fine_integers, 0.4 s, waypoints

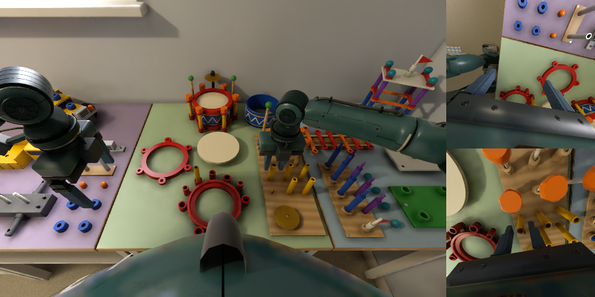R 463 -150 75, 0 0 -100, 1 -100 0, 32. L 343 269 185, 1 -1 -100, 100 0 1, 100. Base. Head 0 48. Camera 108 0 545, 67 0 -74, 0 -100 0
46253,-14975,7516,-31407,-108,-26,3192,34298,26877,18519,22123,22102,71,10000,0,0,0,-2,8382

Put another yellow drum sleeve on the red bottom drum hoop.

46251,-14975,6315,-31407,-116,-50,3192,34292,26886,18520,22123,22102,72,10000,-5,3,0,0,8376
